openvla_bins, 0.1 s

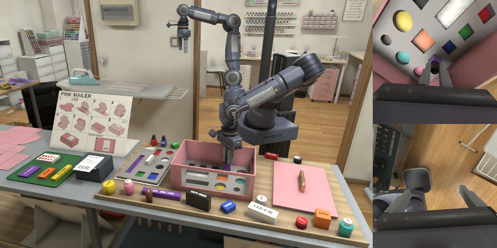R -21 -464 1623, 0 92 40, -28 -38 88, 110. L 174 150 1094, 0 92 39, -45 -35 82, 17. Base. Camera 655, 0 -92 -40

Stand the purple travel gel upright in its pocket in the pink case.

128 128 128 128 128 128 255 128 130 129 128 128 128 1 128 128 128
